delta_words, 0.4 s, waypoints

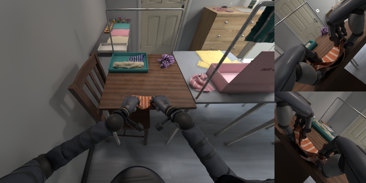R 94 533 369, -23 86 45, -40 -50 77, 0, tips 16 42 122, 21 57 125, 4 57 124, -12 54 122, -27 56 109. L -3 533 366, 21 87 46, -36 50 -79, 0, tips 16 -43 122, 21 -58 125, 4 -59 124, -13 -55 122, -27 -57 109. Base. Head -4 48. Camera 1347, 0 74 67, 100 0 0

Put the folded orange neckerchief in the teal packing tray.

R left 6 up 42 away 14 close 1t500506498i499495498m500499500r500500500l500500500 L left 8 up 42 away 14 tipaway 0t500495498i500506498m500502499r500500500l500501500 B500500500
